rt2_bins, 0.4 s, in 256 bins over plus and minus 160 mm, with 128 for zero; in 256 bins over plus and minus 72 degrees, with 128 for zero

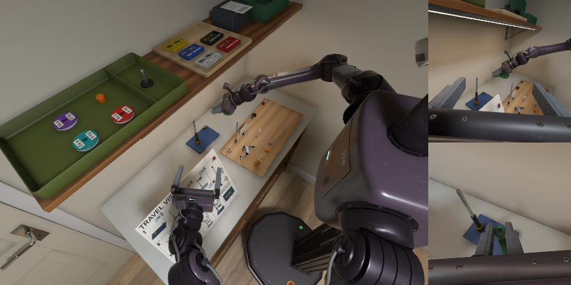R 628 -331 217, 76 22 -61, 27 -96 0, 18. L 480 111 421, 28 -96 -8, -96 -28 3, 110. Base. Camera 297 355 988, 26 -52 -81, -92 -39 -5

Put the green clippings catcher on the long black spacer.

0 150 160 144 128 128 157 254 128 128 128 128 128 128 0 128 128 128
